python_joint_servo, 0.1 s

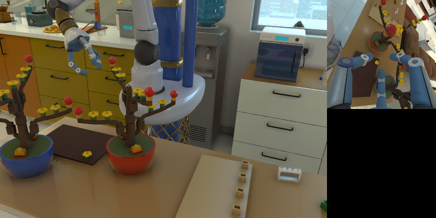R joints 9 3 -32 120 47 82 -56, 393 -43 287, 27 70 -66, 96 -14 24, 45, tips 0 -31 146, 26 15 146, -26 15 147. Torso joints 503. Base. Camera 1198 559 585, -84 -35 -42, -39 92 1
arm.servo_j([0.149, 0.056, -0.555, 2.093, 0.822, 1.433, -0.973])
arm.gripper.move(0.045)
arm.move_thumb(0.000, -0.031, 0.146)
arm.move_index(0.026, 0.015, 0.146)
arm.move_middle(-0.026, 0.015, 0.147)
torso.move(0.503)
base.move(0.000, 0.000, 0.000)

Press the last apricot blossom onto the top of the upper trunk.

arm.servo_j([0.130, 0.114, -0.528, 2.092, 0.819, 1.331, -1.128])
arm.move_thumb(0.000, -0.031, 0.147)
